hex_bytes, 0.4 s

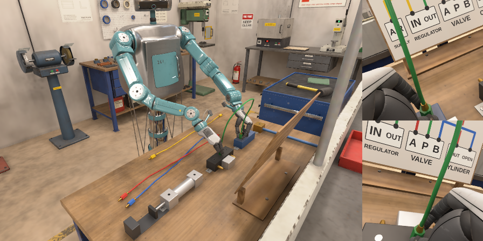R 171 592 876, 40 91 9, 37 -6 -93, 0, tips 17 38 123, 16 60 126, 7 45 63. L 304 592 1016, -24 92 -31, -76 2 65, 0, tips 21 -36 123, 16 -59 126, 7 -45 63. Base. Camera 653, -1 44 90, 100 2 0

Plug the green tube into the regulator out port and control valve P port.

800800800800800800FFF80080080080080080080080080085C7D2771800800800FFF7F18648627E079F85F8017F4800800800800
